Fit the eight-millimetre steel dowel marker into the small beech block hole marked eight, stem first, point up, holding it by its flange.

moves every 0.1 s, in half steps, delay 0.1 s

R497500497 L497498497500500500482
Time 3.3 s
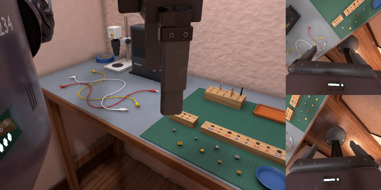C529 R505528306500600500511500401110e483446230 L505530396500600500511500401110e429456398

L501512493
L510534487500498500464
R499498499 L520558477
L527582470500498500460
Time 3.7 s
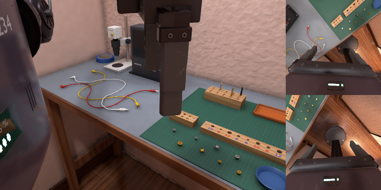C529 R505528306500600500511500401110e483446230 L507535395500600500512500401101e430458400

L531594466501496499462
L530596465501496499460
L530596465500498497472
L530596465500498497469
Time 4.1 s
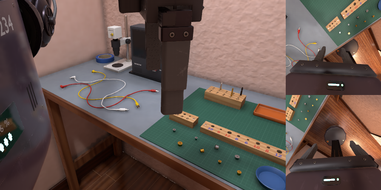C529 R505528307500600500511500401110e483446230 L514556388499600500514500401044e443463406

L527596467499496499500
L525598472e581536507
L521594476501498499500e574544508
L515586482501498499500
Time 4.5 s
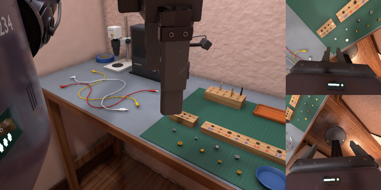C529 R505528306500600500511500401110e483446230 L520579381499600500517500401020e459469408

L508572489500498497500
L503558494
L499544496
L499530499
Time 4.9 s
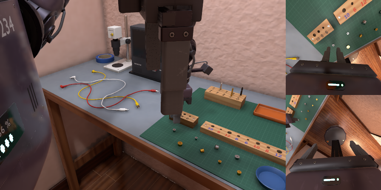C529 R505528307500600500511500401110e483446230 L522594379500600500518500402020e471477409

L500516500
L499504499
hold
L497498497
hold
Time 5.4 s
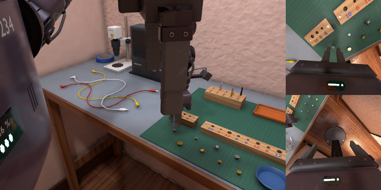C529 R505528307500600500511500401110e483446230 L522598379500600500518500402020e473479409

hold
hold
L497496497
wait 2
L499500499
L499510499
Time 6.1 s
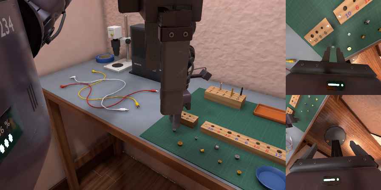C529 R505528307500600500511500401110e483446230 L522597379500600500518500402020e473479409

L499520499
L499522499
L499518499
L499510499
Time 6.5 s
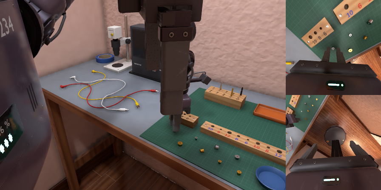C529 R505528307500600500511500401110e483446230 L522601379500600500518500402020e475481409

L499506499
hold
hold
L499498499500500500497
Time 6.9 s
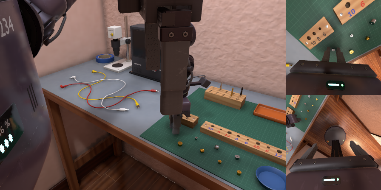C529 R505528307500600500511500401110e483446230 L522603379500600500518500402020e476482408

L499498499500500500496
hold
L497498497
hold
L499498499500500500497
L499498499
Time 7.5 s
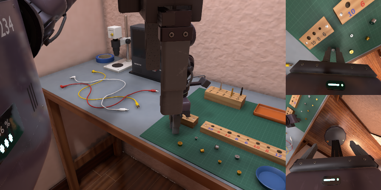C529 R505528307500600500511500401110e483446230 L522603379500600500518500402016e476482409

L499498499500500500497
hold
L497498497500500500497
hold
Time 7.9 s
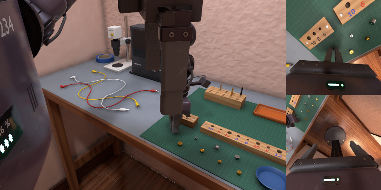C529 R505528307500600500511500401110e483446230 L522603379500600500518500402010e476482409

L499498499
hold
hold
hold
L497484497
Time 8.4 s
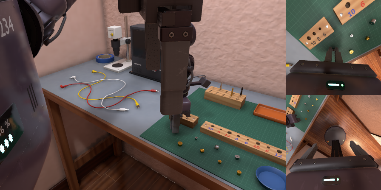C529 R505528307500600500511500401110e483446230 L522603379500600500518500402009e476482409

L499466499
L506450508
L513444521
L521460535
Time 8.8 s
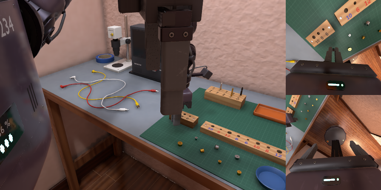C529 R505528306500600500511500401110e483446230 L523595381500600500518500402009e472479409

L530484544
L530498544
L524502538
L519504530
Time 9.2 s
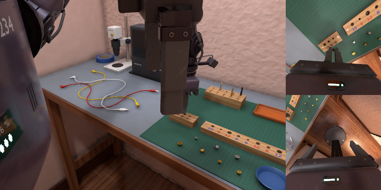C529 R505528307500600500511500401110e483446230 L529592391500600500518500402009e471478409

L514506520
L507510510
L501510504
hold
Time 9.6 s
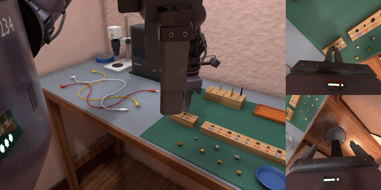C529 R505528307500600500511500401110e483446230 L532594395500600500518500402009e473479409

hold
L499498496
hold
hold
hold
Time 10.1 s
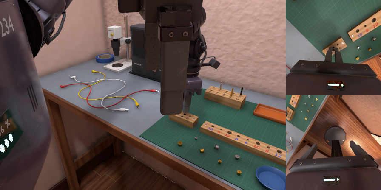C529 R505528307500600500511500401110e483446230 L532595395500600500518500402009e473479409

L499504499
L499512499
L499510499
L499506499
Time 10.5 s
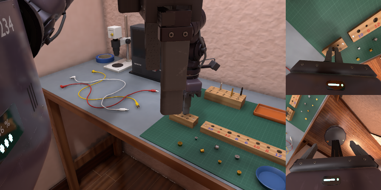C529 R505528307500600500511500401110e483446230 L532597395500600500518500402009e474480409

L499504499
L499504499
hold
hold
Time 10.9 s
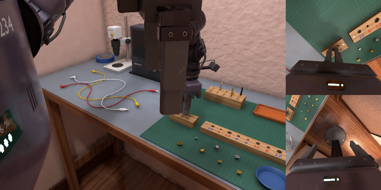C529 R505528306500600500511500401110e483446230 L533598395500600500518500402009e475481409

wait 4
L497498497
L497492497
L497490497
L499490499
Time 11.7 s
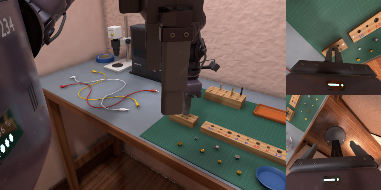C529 R505528307500600500511500401110e483446230 L533597395500600500518500402008e474480409

hold
hold
hold
L499500499
L497502497
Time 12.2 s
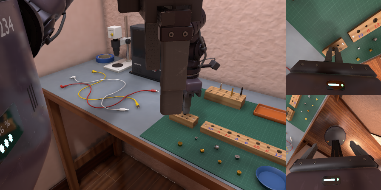C529 R505528307500600500511500401110e483446230 L533596395500600500518500402008e474480409

L497504497
L499504499
L499504499
L499504499
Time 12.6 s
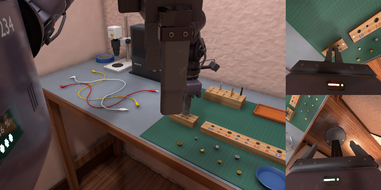C529 R505528307500600500511500401110e483446230 L533597395500600500518500402008e474481409

hold
L497500497
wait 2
L497502497
L497504497500500500511
hold
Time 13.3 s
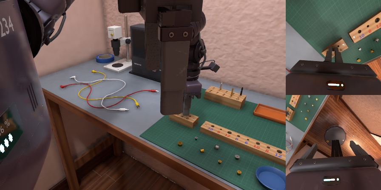C529 R505528307500600500511500401110e483446230 L533598395500600500518500402009e475481409

hold
hold
L499494499
L497478497
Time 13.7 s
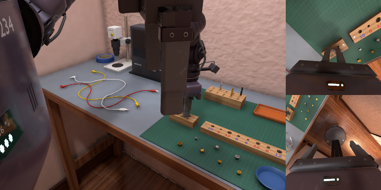C529 R505528307500600500511500401110e483446230 L533599395500600500518500402020e475481409

L497458497500498500540e489478494
L497434497500500500540
L497418497500500500540
L499428499500500500540
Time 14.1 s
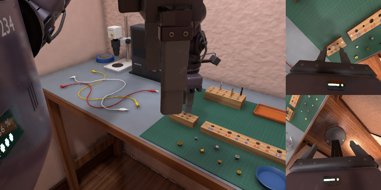C529 R505528307500600500511500401110e483446230 L532590395500600500518500402048e471477408

L499446499500500500540
L499470499501500501540
L499490499501500501533
hold
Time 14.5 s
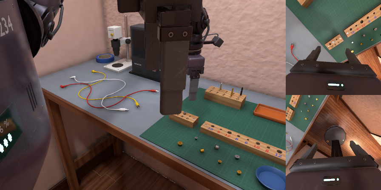C529 R505528307500600500511500401110e483446230 L532578395500600500518500402091e466472407

hold
hold
hold
L497512497500500500460
L497524497500500500460
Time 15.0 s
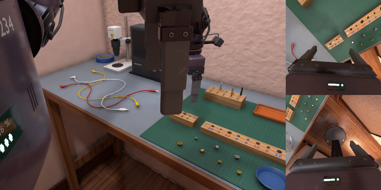C529 R505528307500600500511500401110e483446230 L532578395500600500518500402110e467472407

L499530499500500500460
L499532499
L499530499
L499528499501500499460
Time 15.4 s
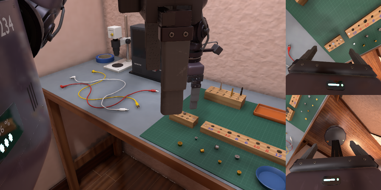C529 R505528307500600500511500401110e483446230 L532585395499600500518500402103e469475408

L497526497501500499460
L497522497499500499460
L497518497499500499460
L499514499500500500460
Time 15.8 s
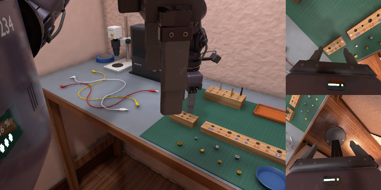C529 R505528306500600500511500401110e483446230 L532591395500600500518500402070e472477409

L499512499500500500460
L499508499501500499463
L497508497
L497508497
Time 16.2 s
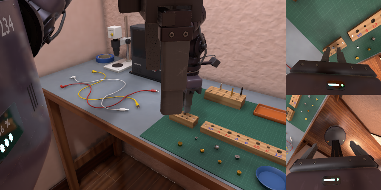C529 R505528307500600500511500401110e483446230 L533594395500600500518500402015e473479409

L499506499
L499506499500500500500
L499506499
L500504497
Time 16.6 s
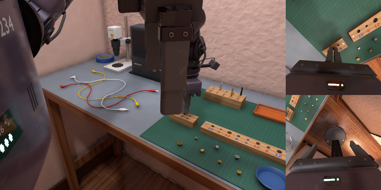C529 R505528307500600500511500401110e483446230 L532596395500600500518500402004e474480409

L499504496
L497504497
L496504499
L497502500
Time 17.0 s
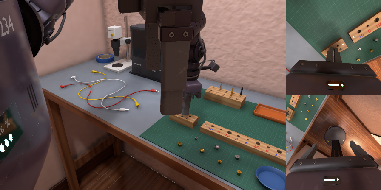C529 R505528307500600500511500401110e483446230 L532598395500600500518500402004e475481409

L499502499
L499502499
hold
hold
hold
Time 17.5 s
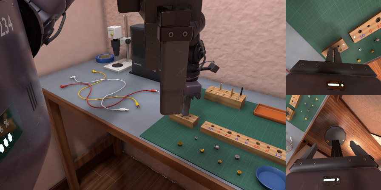C529 R505528306500600500511500401110e483446230 L532598395500600500518500402004e475481409

L497482497
L497460497500500500540
L499434499500500500540
L497418497500500500540e474462489
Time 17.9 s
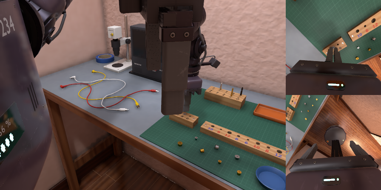C529 R505528307500600500511500401110e483446230 L532593395500600500518500402004e473479409

L499426496500500500540
L497446497500500500540
L499472499501500501540
L500492500501500501540
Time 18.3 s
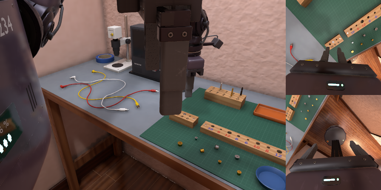C529 R505528306500600500511500401110e483446230 L532578395501600500518500402033e467472408

L499498499500500500540
L497498497500500500540
L496498499500500500540
L497498497500500500539
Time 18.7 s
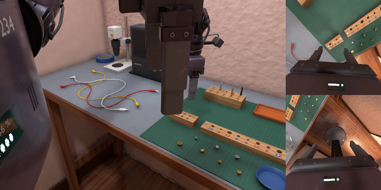C529 R505528307500600500511500401110e483446230 L532578395500600500518500402079e467472407

hold
hold
L499498499
hold
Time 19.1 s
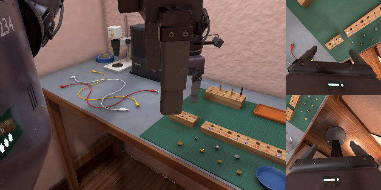C529 R505528307500600500511500401110e483446230 L532578395500600500518500402110e467472407

hold
hold
hold
hold
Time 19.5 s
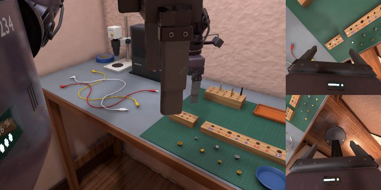C529 R505528307500600500511500401110e483446230 L532578395500600500518500402110e467472407

hold
hold
hold
hold
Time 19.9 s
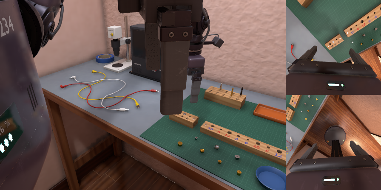C529 R505528307500600500511500401110e483446230 L532578395500600500518500402110e467472407

done
